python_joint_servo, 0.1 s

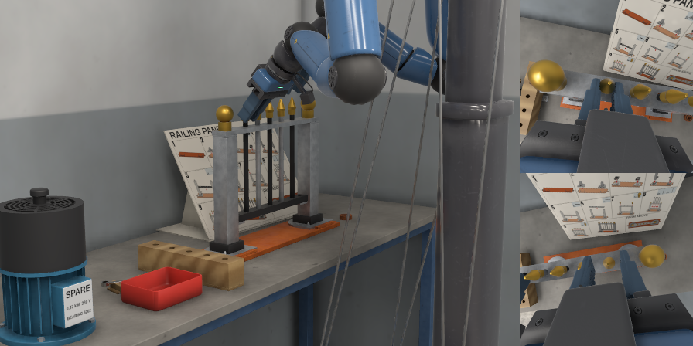R joints -31 -13 140 -15 -100 25, 385 -99 373, 50 0 -86, 0 -100 0, 38. L joints -39 -25 133 -25 -76 37, 377 91 320, 66 -1 -75, -1 -100 0, 19. Torso joints 822. Base. Camera -681 1491 483, 58 -79 -17, -81 -59 -1
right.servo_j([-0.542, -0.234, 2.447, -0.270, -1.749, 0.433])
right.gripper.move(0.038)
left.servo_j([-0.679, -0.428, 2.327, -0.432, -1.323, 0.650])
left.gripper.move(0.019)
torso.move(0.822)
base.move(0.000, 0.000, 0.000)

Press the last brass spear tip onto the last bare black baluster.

right.servo_j([-0.539, -0.228, 2.446, -0.268, -1.755, 0.429])
left.servo_j([-0.663, -0.420, 2.306, -0.410, -1.332, 0.635])
left.gripper.move(0.000)
torso.move(0.821)
